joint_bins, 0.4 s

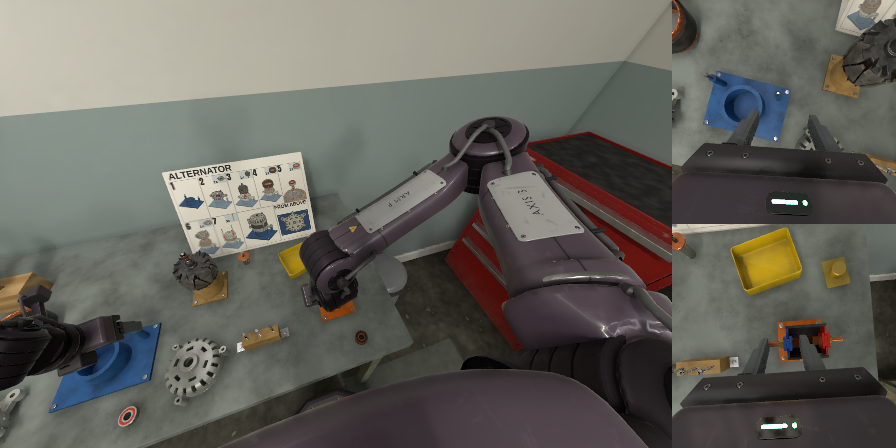R joints 97 24 -115 127 -73 -33 11, 395 -62 109, 43 0 -90, 1 -100 0, 43. L joints 64 96 -74 131 -61 -23 -51, 409 392 144, 42 8 -90, 17 -99 0, 70. Torso joints 767. Base. Camera 130 -5 659, 64 -21 -74, -30 -95 1

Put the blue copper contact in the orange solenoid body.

138 123 118 129 138 132 131 77 129 128 129 128 127 129 129 162 127 128 128 128
